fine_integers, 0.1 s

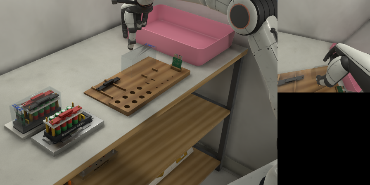R 850 41 947, 4 5 -100, 95 -32 2, 45, tips 22 20 176, 21 110 174, 9 61 105, -14 57 94, -30 55 84. Camera -343 787 1604, 70 -47 -54, -54 -84 4
85031,4094,94706,-25375,-18269,-949,4451,2158,1993,17570,2116,11001,17436,923,6147,10513,-1417,5721,9358,-3014,5515,8448

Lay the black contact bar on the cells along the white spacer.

84383,5957,93899,-26771,-16247,-946,3318,2258,2993,15870,2116,10601,16536,924,6149,10525,-1422,5731,9360,-2980,5522,8394
